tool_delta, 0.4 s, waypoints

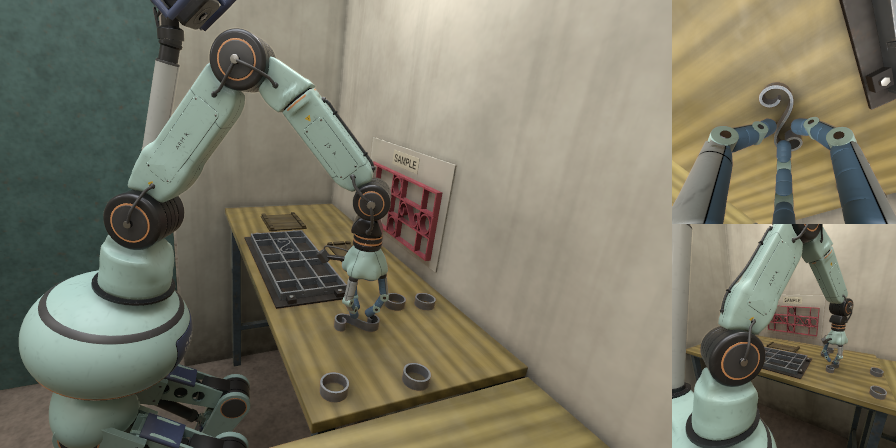R 89 463 744, 0 100 0, 61 0 79, 21, tips 0 -19 147, 16 9 147, -16 9 147. Base. Camera 507, 3 34 94, 100 -8 0

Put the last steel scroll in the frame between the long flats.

R501500522500500500483t500509500i491495500m508495500 B500500500
